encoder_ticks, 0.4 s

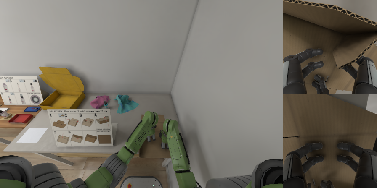R joints -5 -39 62 75 138 121 -34, 383 -170 1, 1 0 -100, -100 4 -1, 33, tips 19 -24 131, 18 25 131, -18 25 131, -18 -24 131. L joints -36 -3 39 67 133 130 6, 425 -54 18, 1 0 -100, 96 28 1, 31, tips 18 23 130, 18 -24 131, -18 -24 131, -18 24 131. Torso joints 787. Base. Camera 111 1 778, 72 1 -70, 1 -100 0
1989,1608,2756,2900,3623,3429,1658,33,19,-24,131,18,25,131,-18,25,131,-18,-24,131,1637,2015,2496,2812,3563,3523,2113,31,18,23,130,18,-24,131,-18,-24,131,-18,24,131,787,0,0,2048

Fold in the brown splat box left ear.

1990,1613,2737,2896,3635,3407,1671,39,19,-25,132,18,30,135,-18,29,135,-18,-29,133,1635,1965,2553,2824,3536,3563,1952,30,18,23,129,18,-23,131,-18,-23,131,-18,24,131,786,0,0,2048
